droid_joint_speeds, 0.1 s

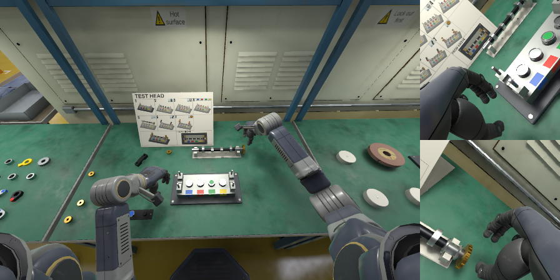R joints 35 48 -61 75 27 -66 24, 624 -201 124, 0 0 -100, 100 2 0, 40, tips 15 19 124, 24 74 126, 6 74 125, -10 40 66, -21 39 60. L joints 21 -8 -12 127 16 -86 -27, 373 182 134, 1 0 -100, -94 35 -1, 36, tips 15 -21 124, 24 -73 126, 7 -72 125, -10 -40 66, -22 -39 59. Torso joints 652. Base. Camera 111 -2 710, 66 -1 -75, -2 -100 0

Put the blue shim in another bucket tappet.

[0.00, 0.00, 0.00, 0.00, 0.00, 0.00, 0.00, 0.58, 0.000, 0.000, 0.000, 0.000, 0.000, 0.000, 0.000, 0.000, 0.000, 0.000, 0.000, 0.000, 0.000, 0.000, 0.000, 0.43, -0.07, 0.66, -0.18, 0.66, -0.29, -1.08, 0.62, 0.000, 0.000, 0.000, 0.000, 0.000, 0.000, 0.000, 0.000, 0.000, 0.000, 0.000, 0.000, 0.000, 0.000, 0.000, 0.000, 0.000, 0.000, 0.00]
